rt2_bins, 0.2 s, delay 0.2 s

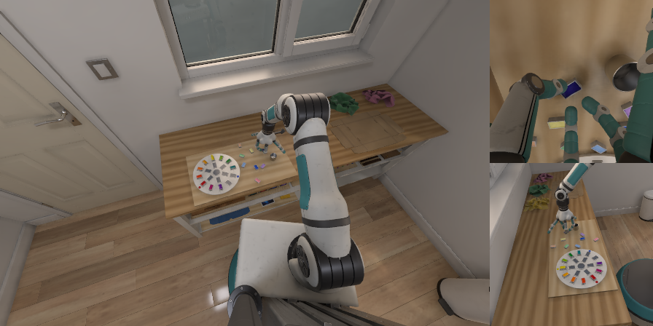R 665 132 44, 0 0 -100, -86 52 1, 29, tips 0 -22 147, 113 -37 129, 13 18 147, -14 18 147, -113 -36 129. Camera 13 194 886, 54 5 -84, 9 -100 0

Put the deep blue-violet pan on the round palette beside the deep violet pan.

0 128 128 123 128 128 126 208 128 128 128 128 128 128 128 128 128 128 128 128 128 128 128
